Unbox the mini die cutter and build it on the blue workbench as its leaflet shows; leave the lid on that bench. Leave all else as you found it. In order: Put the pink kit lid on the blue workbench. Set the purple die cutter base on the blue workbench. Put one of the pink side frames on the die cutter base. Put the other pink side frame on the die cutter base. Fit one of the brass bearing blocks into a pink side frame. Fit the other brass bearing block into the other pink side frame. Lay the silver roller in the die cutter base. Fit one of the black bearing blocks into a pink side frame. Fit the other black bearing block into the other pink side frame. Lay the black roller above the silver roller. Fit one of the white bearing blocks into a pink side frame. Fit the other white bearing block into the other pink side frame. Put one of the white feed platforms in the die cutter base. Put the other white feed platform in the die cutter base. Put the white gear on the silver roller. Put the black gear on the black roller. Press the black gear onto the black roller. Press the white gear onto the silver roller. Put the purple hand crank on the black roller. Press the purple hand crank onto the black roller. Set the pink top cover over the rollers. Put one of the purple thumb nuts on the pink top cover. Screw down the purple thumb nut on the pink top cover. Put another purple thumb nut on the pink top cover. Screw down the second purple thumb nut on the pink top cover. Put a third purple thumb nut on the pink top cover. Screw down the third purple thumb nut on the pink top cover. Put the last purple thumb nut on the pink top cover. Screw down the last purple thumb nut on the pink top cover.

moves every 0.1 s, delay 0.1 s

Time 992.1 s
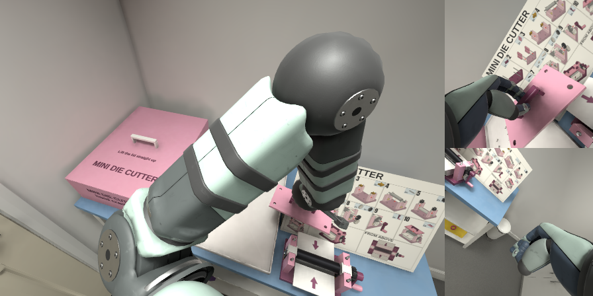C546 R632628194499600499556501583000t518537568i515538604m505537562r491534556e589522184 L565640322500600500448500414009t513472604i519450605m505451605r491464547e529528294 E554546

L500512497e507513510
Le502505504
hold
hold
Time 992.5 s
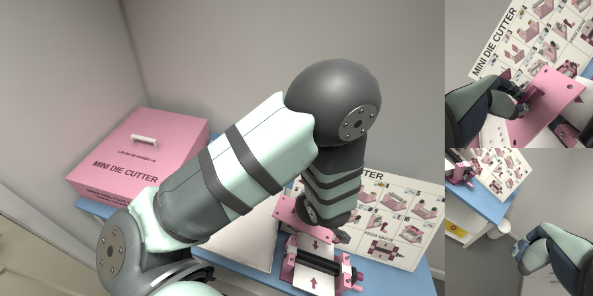C546 R632628194499600499556501583000t518537568i515538604m505537562r491534556e589522184 L566645321500600500448500414009t513472604i519450605m505451605r491464547e531531297 E554546

hold
hold
L498499502
L497499503
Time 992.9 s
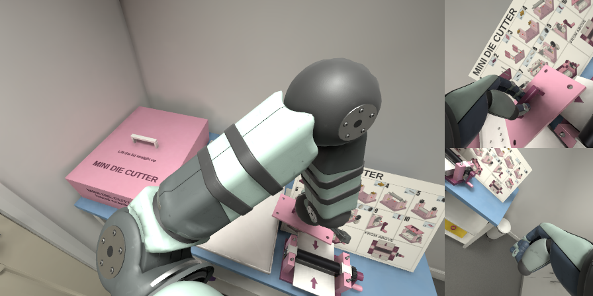C546 R632628194499600499556501583000t518537568i515538604m505537562r491534556e589522184 L566645321500600500448500414009t513472604i519450605m505451605r491464547e531531297 E554546

hold
hold
hold
hold
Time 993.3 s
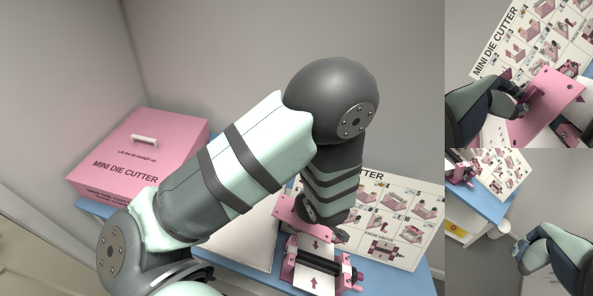C546 R632628194499600499556501583000t518537568i515538604m505537562r491534556e589522184 L566645321500600500448500414009t513472604i519450605m505451605r491464547e531531297 E554546

B500494504
B499483510
B499471516
B498461521
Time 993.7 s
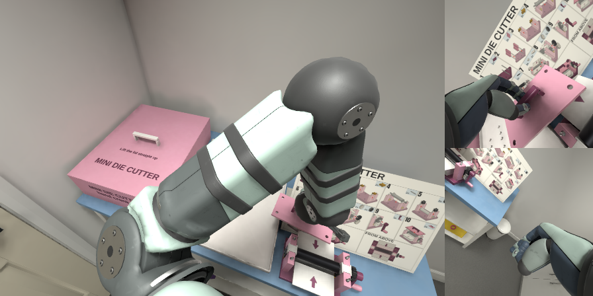C546 R633627193500600498556502583000t518537568i515538604m505537562r491534556e591522182 L567645320501600499448500414009t513472604i519450605m505451605r491464547e532531295 E554546

B498453526
B498447529
B499445531
B499446530
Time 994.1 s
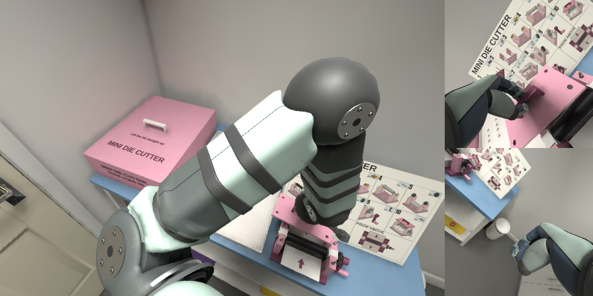C546 R632628194499600499556501583000t518537568i515538604m505537562r491534556e589522184 L566644322500600500448500414009t513472604i519450605m505451605r491464547e531531298 E554546

L499500502500500500500 B498450528
L498500502 B498456525
B499465521
B499475515
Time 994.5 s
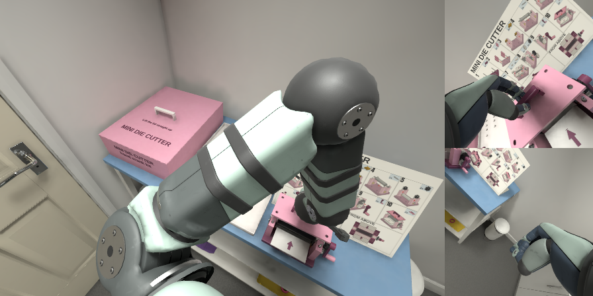C546 R632628195499600499556501583000t518537568i515538604m505537562r491534556e588522185 L566645322500600500448500414009t513472604i519450605m505451605r491464547e530531299 E554546

B499487507
hold
hold
hold
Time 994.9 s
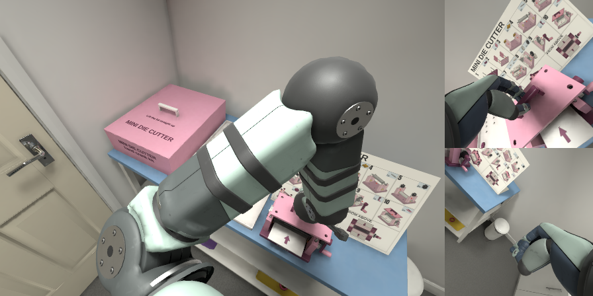C546 R632627195499600499556501583000t518537568i515538604m505537562r491534556e589522185 L566645322500600500448500414009t513472604i519450605m505451605r491464547e531531298 E554546

hold
hold
R500500498 L498504498500501499500
L495510500500502499500
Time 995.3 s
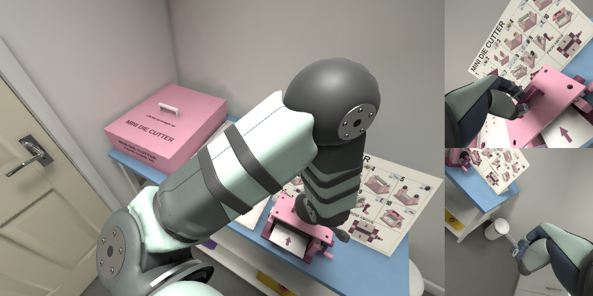C546 R632628194499600499556501583000t518537568i515538604m505537562r491534556e589522184 L566645321501600500448500415009t513472604i519450605m505451605r491464547e531532298 E554546

L493513502500502499500
L494511501500502498500
L496506500
L498501500500501500500
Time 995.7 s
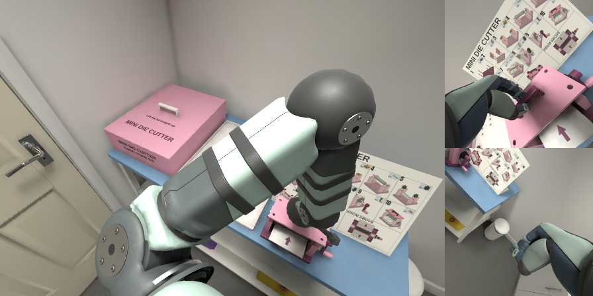C546 R632627194499600499556501583000t518537568i515538604m505537562r491534556e589522184 L564650321503600500446501416009t513472604i519450605m505451605r491464547e534535299 E554546

hold
hold
hold
L498501502i500507498m499508496
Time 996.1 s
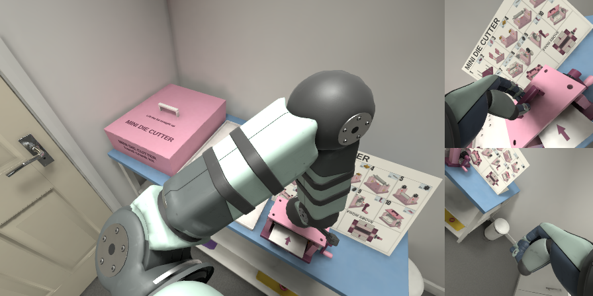C546 R632628194499600499556501583000t518537568i515538604m505537562r491534556e589522184 L564650321502600500445501416009t513472604i519450605m505451605r491464547e533535300 E554546

L497502503
L497503502500500499500
L498504500
L499505500
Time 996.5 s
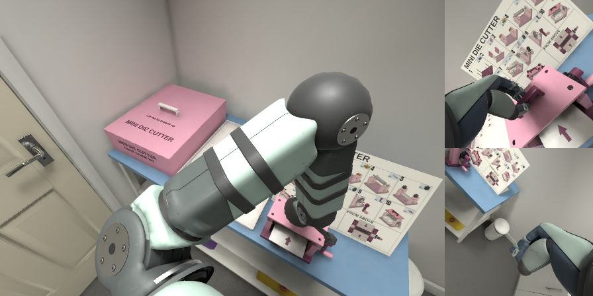C546 R632627194499600499556501583000t518537568i515538604m505537562r491534556e589522184 L564652322503600500445501416009t513472604i521450605m505451605r491464547e534537300 E554546

L499505500
L499504500
L498504500
L498504501
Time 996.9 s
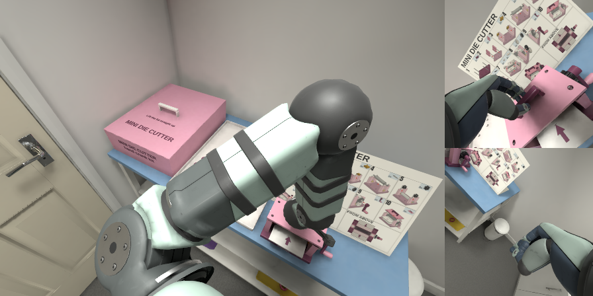C546 R632628194499600499556501583000t518537568i515538604m505537562r491534556e589522184 L564654322503600500445501416009t513472604i521450605m505451605r491464547e535539301 E554546

L498504501
L499503500
hold
hold
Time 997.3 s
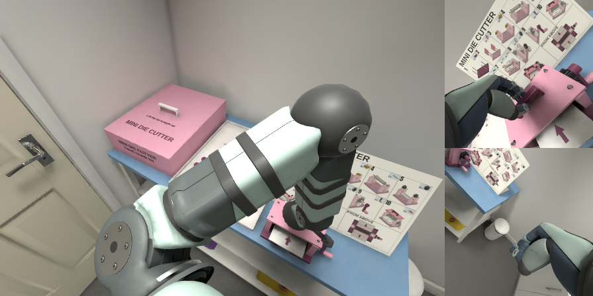C546 R632627194499600499556501583000t518537568i515538604m505537562r491534556e589522184 L564656322503600500445501416009t513472604i521450605m505451605r491464547e536540301 E554546

Lt500492498i499503499m500504499
Lt500501500i500501500m500501500
Li500499500m500499500
hold
Lt500500499i500499500m500499500
Lt500501500i500498500m500499500
Lt500503500i500496500m500496500
Lt500503500
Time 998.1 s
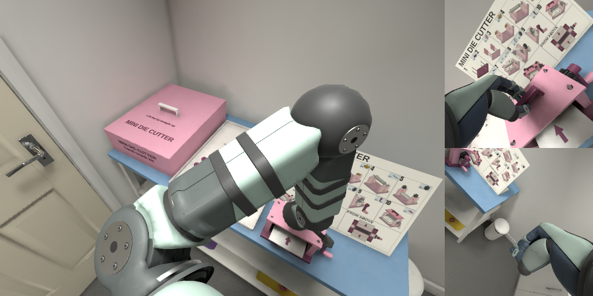C546 R632628194499600499556501583000t518537568i515538604m505537562r491534556e589522184 L564656322503600500445501416015t513475604i521448605m505448605r491464547e536540301 E554546

Lt500502500i500497500r500501501
Lm500498500r500501504
L498495500
L498486500r500501505
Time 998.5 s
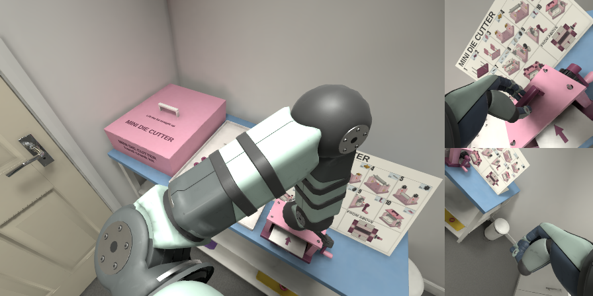C546 R632628194499600499556501583000t518537568i515538604m505537562r491534556e589522184 L564655322503600500445501416020t513477604i521445605m505445605r491465550e536540301 E554546

L498480500r500501504
L498479500r500501504
L498485499i499500500
L499493500
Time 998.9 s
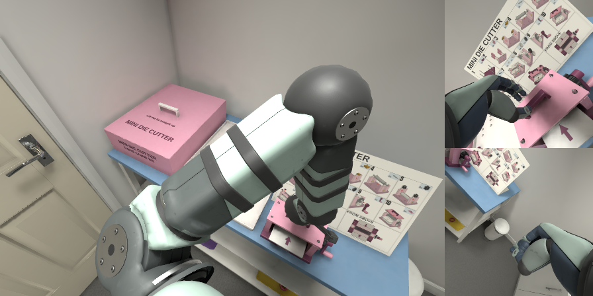C546 R632627195499600499556501583000t518537568i515538604m505537562r491534556e589522184 L564647322503600500445501416020t513477604i520445605m505445605r492466555e532533300 E554546

hold
hold
hold
L490499508t500504500i500496500m500495500
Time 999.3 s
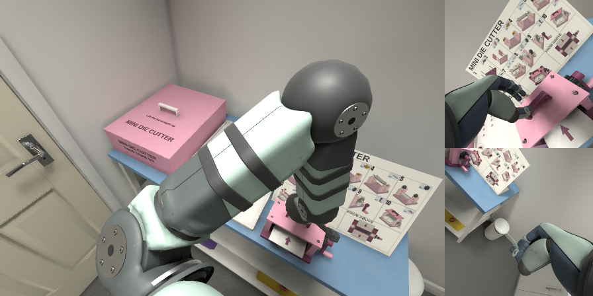C546 R632628194499600499556501583000t518537568i515538604m505537562r491534556e589522184 L564647322503600500445501416020t513477604i520444605m505444605r492466555e531532300 E554546

L481499517500499500500t500508500i500492500m500492500
L472500527t500508500i500492500m500492500
L465500535i500494500
L461500538500500501500
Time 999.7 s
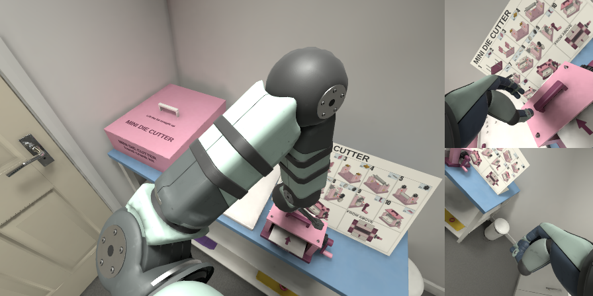C546 R632628195499600499556501583000t518537568i515538604m505537562r491534556e589522184 L554647333503600500446502416036t512485604i520436605m505436605r492466555e524531310 E554546

L461500539
L461500538
L461500538500499500500
L461500538
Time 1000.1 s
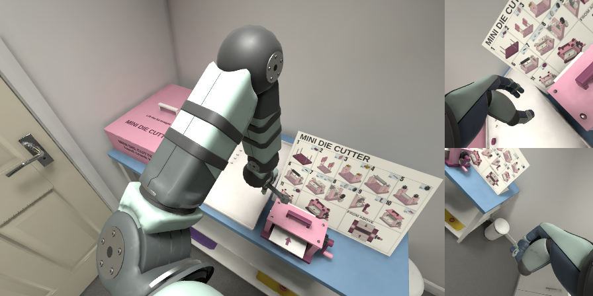C546 R632627194499600499556501583000t518537568i515538604m505537562r491534556e589522184 L538647350502600500447501415038t512486604i520435605m505436605r492466555e508530325 E554546

L461499538
L461500538500500501500
L462500538
L463503537
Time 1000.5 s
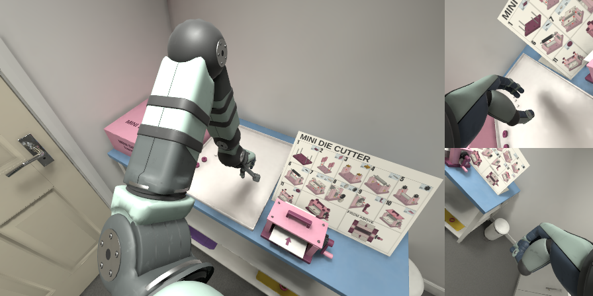C546 R632627194499600499556501583000t518537568i515538604m505537562r491534556e590522183 L522647367501600500447501415038t512486604i520435605m505436605r492466555e490532334 E554546

L463507537500500500500
L464514536
L465520535
L466524534500499501500
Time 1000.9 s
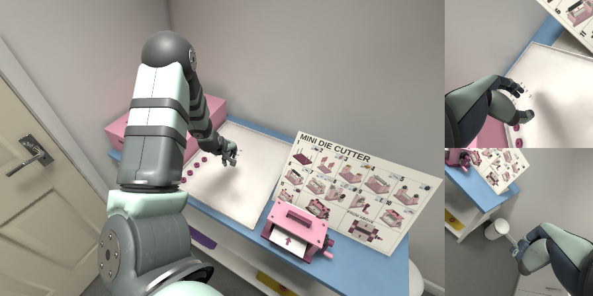C546 R632627194499600499556501583000t518537568i515538604m505537562r491534556e590522184 L507653383501600500448501415038t512486604i520435605m505436605r492466555e478540340 E554546

L467525533
L467524533
L467523532
L468523531
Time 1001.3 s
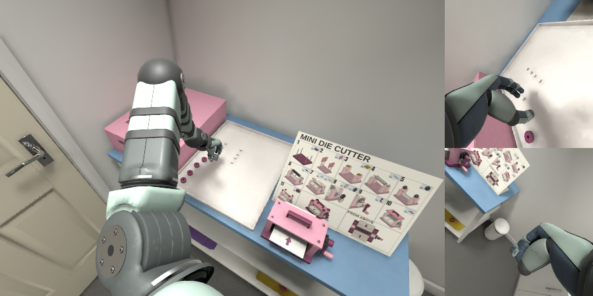C546 R632627194499600499556501583000t518537568i515538604m505537562r491534556e590522183 L493664397500600500449500414038t512486604i520435605m505436605r492466555e471554346 E554546

L471522530
L477517524
L483511516
L491504508501499501500
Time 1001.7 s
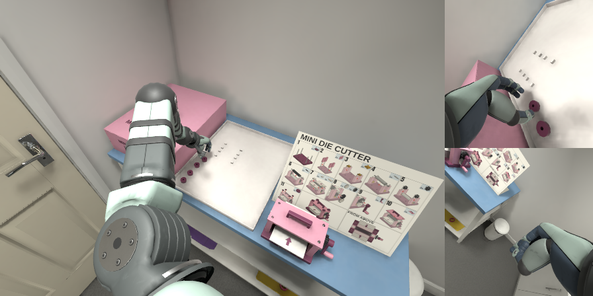C546 R633627194500600499556501583000t518537568i515538604m505537562r491534556e590522183 L482672408501600500449500414038t512486604i520435605m505436605r492466555e466567348 E554546

hold
hold
hold
hold
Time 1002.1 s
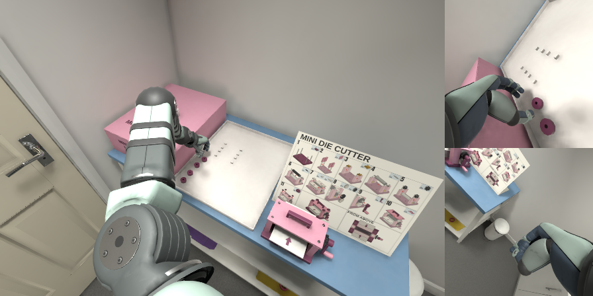C546 R633627194499600499556501583000t518537568i515538604m505537562r491534556e590522184 L482672409500600500449500414038t512486604i520435605m505436605r492466555e466567348 E554546

hold
L500499498
hold
hold
hold
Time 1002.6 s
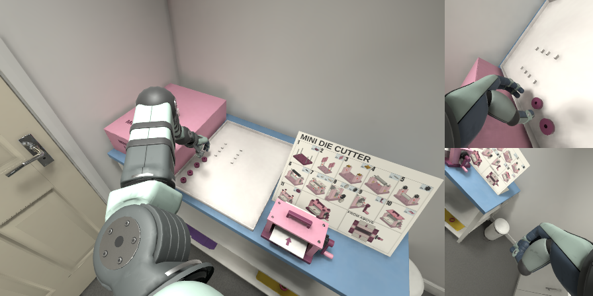C546 R633627194499600499556501583000t518537568i515538604m505537562r491534556e590522183 L482672409500600500449500414038t512486604i520435605m505436605r492466555e466567348 E554546

L502507501500501499500
L504516503
L502519502500501499500
L501518501
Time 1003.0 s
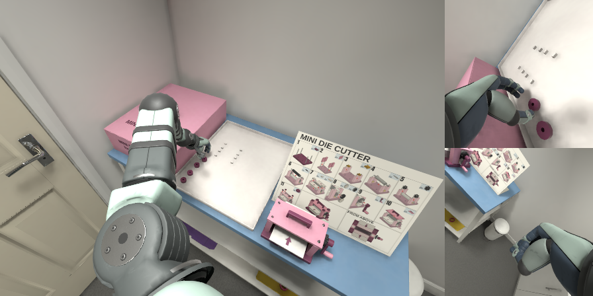C546 R633627194499600499556501583000t518537568i515538604m505537562r491534556e590522183 L483678410501600500448500414038t512486604i520435605m505436605r492466555e467574349 E554546

L500516500
L501514499
L501508498
hold
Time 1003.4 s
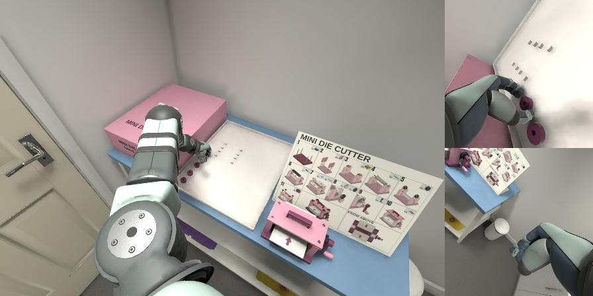C546 R633627194499600499556501583000t518537568i515538604m505537562r491534556e590522183 L483684410501600500448500414038t512486604i520435605m505436605r492466555e468580348 E554546

hold
Lt500498500i500502500m500501500
Lt500495500i500505500m500505500
hold
Li500505500m500505500
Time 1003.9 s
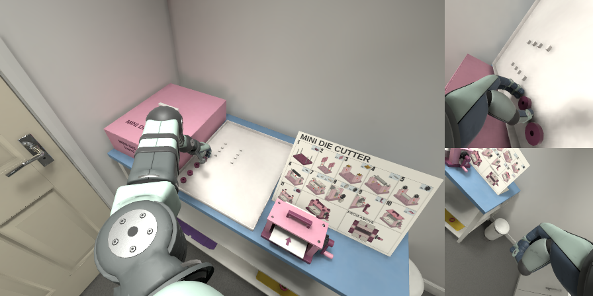C546 R633627194499600499556501583000t518537568i515538604m505537562r491534556e590522183 L483684410501600500448501414030t513482604i520439605m505439605r492466555e468580348 E554546

Lt500497500i500505500m500505500
Lt500497500i500505500m500505500
Li500505500m500505500
Lt500497500i500505500m500505500
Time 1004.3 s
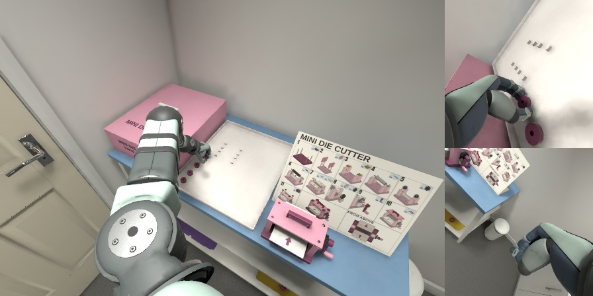C546 R633627194499600499556501583000t518537568i515538604m505537562r491534556e590522183 L483684410501600500448501414023t513480604i520445605m505444605r492466555e468580348 E554546

Lt500501500i500506500m500499500
Lt500498500i500501500m500501500
Lt501493499i500502499m500502499r500500499
Lt501490498m500504498r500500497
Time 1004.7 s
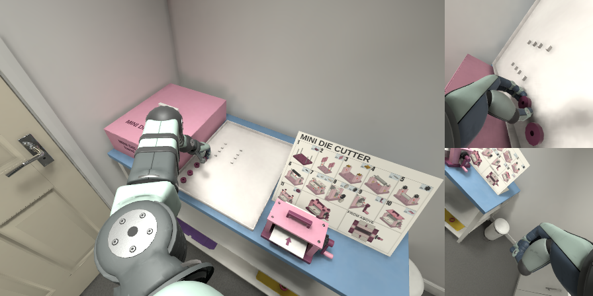C546 R633627194499600499556501583000t518537568i515538604m505537562r491534556e590522183 L483684410501600500448501414022t513480604i520447606m505445605r492466555e468580349 E554546

Lt501493499m500503499
Lt501493499i499504499m500504499
Lr500500498
Lt500492499i499505499m500505499r500500498
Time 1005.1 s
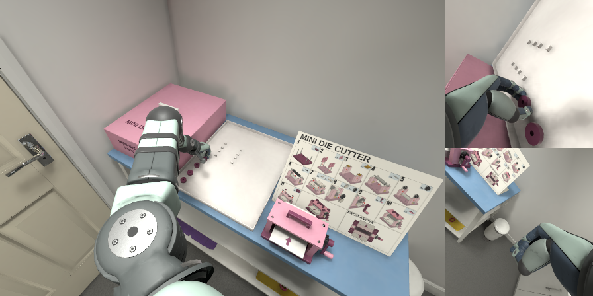C546 R633627194499600499556501583000t518537568i515538604m505537562r491534556e590522183 L483684410501600500448501414020t513479604i520447605m505446605r492466552e468580348 E554546

Lt500492498r500500498
L499497499
L499488499r500499498
L501479497
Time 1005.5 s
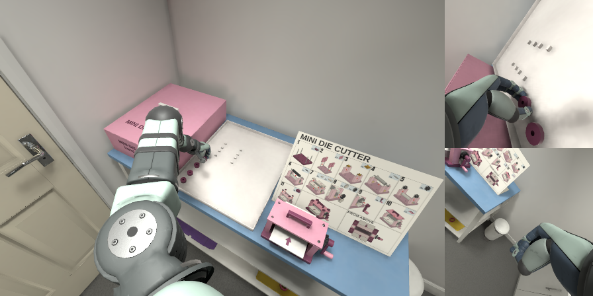C546 R633627194499600499556501583000t518537568i515538604m505537562r491534556e590522183 L483682410501600500448501414020t512479604i520447606m505446606r492466550e467578348 E554546

L509477489
L518479479500499500500e504468499
L528481470t501491498r500499499e508467498
L534483464500499500500e512467496
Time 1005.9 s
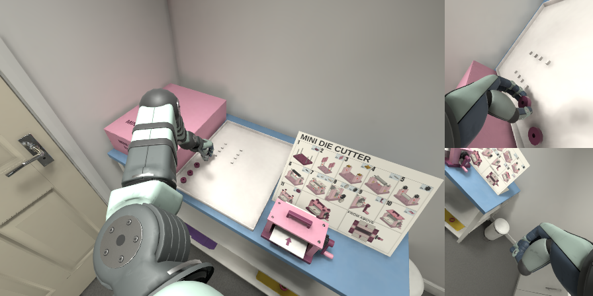C546 R633627194500600499556501583000t518537568i515538604m505537562r491534556e590522183 L491674402501600500449501414020t512479604i520447606m505446606r492465549e469565348 E554546

L536484461500498500500
L536484461
L536483461500499500500m500505498r500500499
L537484461500498500500
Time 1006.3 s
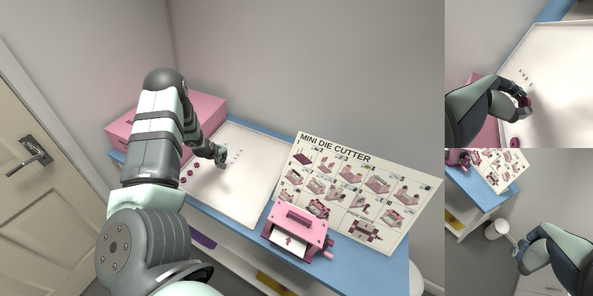C546 R632627194499600499556501583000t518537568i515538604m505537562r491534556e590522184 L506667386501600501451501413020t512479604i520447606m505446606r491464548e476553346 E554546

L537484461
L537484461499499501500
L537484461499499501500
L536484461500498500500
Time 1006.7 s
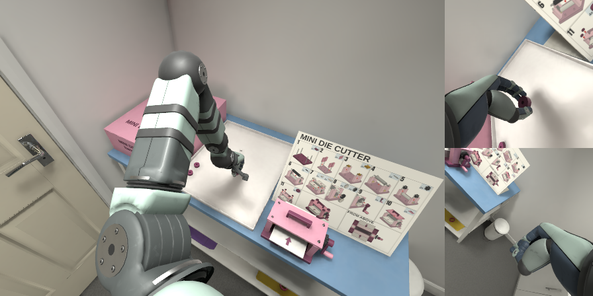C546 R632627194499600499556501583000t518537568i515538604m505537562r491534556e590522184 L522660369500600500452500412020t513479604i520447606m505446606r492464547e488544342 E554546

L536484462e535487485
L536485462500498500500e538489482
L537484462
L536484462500498500500
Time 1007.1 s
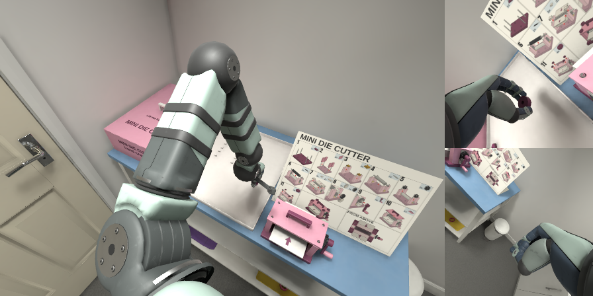C546 R632627194499600499556501583000t518537568i515538604m505537562r491534556e590522184 L538653353500600500454500411020t513479604i520447606m505446606r492464547e504539333 E554546

L535484463
L532487466500498500500
L522498476
L512508487
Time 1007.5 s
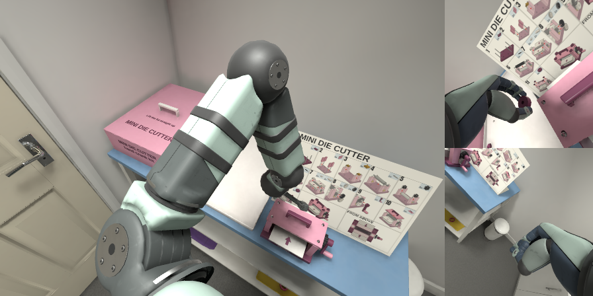C546 R632628195499600499556501583000t518537568i515538604m505537562r491534556e589522184 L551649339500600500456500410020t513479604i520447606m505446606r492464547e518536322 E554546

L503508496
L500503500
hold
hold
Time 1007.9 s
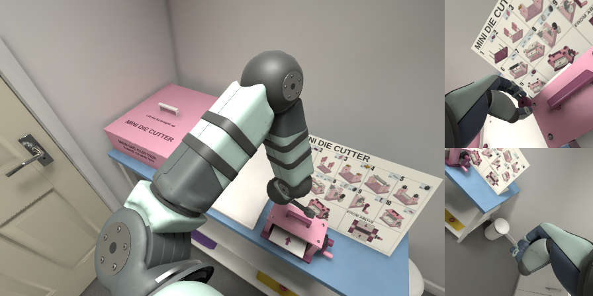C546 R632627194499600499556501583000t518537568i515538604m505537562r491534556e589522184 L553651337500600500456500410020t513479604i520447606m505446606r492464547e521538320 E554546

hold
hold
L498500501
L498500502
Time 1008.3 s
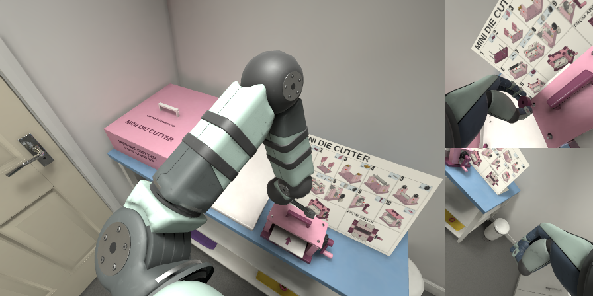C546 R632627194499600499556501583000t518537568i515538604m505537562r491534556e589522184 L553651338500600500456500410020t513479604i520447606m505446606r492464547e521538321 E554546

hold
hold
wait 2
L498502500t502491498
L498504500
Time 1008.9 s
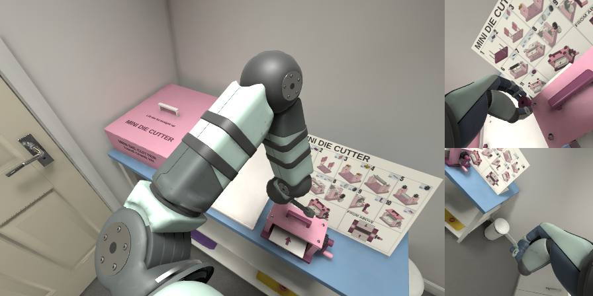C546 R632627194499600499556501583000t518537568i515538604m505537562r491534556e589522184 L553651338500600500456500410020t513479604i520447606m505446606r492464547e521538321 E554546

L499504501500501500500
L499504501
L499505500
L499505500499501499500
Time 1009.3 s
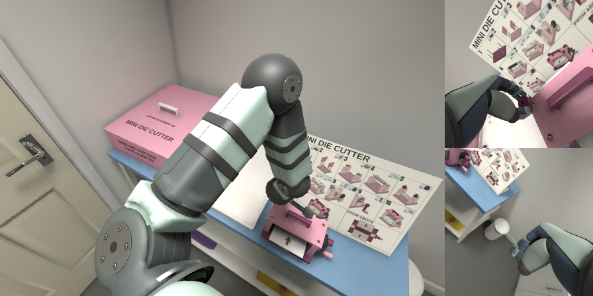C546 R632627194499600499556501583000t518537568i515538604m505537562r491534556e589522184 L553654338500600500455500411020t513479604i520447606m505446605r492464547e522540322 E554546

L499504500
L498504501
L499505500
L499505500
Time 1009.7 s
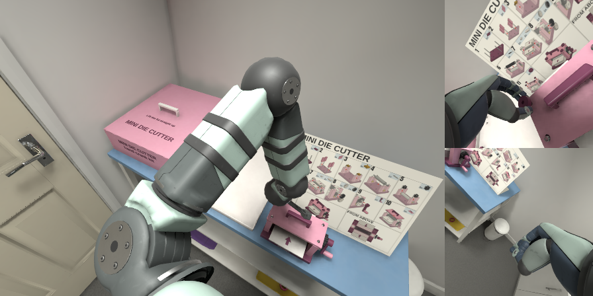C546 R632627194499600499556501583000t518537568i515538604m505537562r491534556e589522184 L553656338501600499455500411020t514479604i520447606m505446605r492464547e522542323 E554546

L499504500
L499504500
hold
hold
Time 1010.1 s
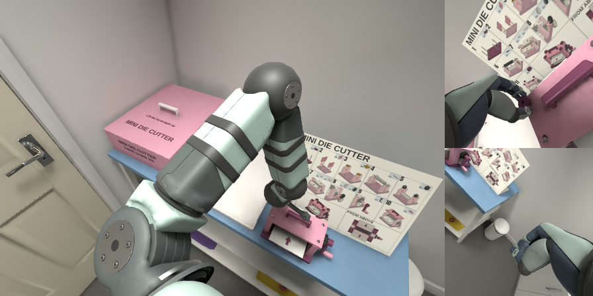C546 R632627194499600499556501583000t518537568i515538604m505537562r491534556e589522184 L553658338501600499455500411020t513479604i520447606m505447605r492464547e523543323 E554546

L499500500t500489497
Lt500489498
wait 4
L498500500500510500500t500487497i499506498m500506498
L498500500500520500500
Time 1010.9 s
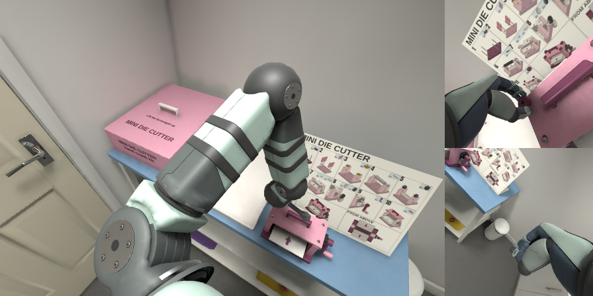C546 R632627194499600499556501583000t518537568i515538604m505537562r491534556e589522184 L553657338501600499453500412019t513479605i520447606m505446605r492464547e521543324 E554546

L498500500500523500500t501487496
L498500500500522500500t500488497
L498501499500522500500t500487496
L498501499500523500500
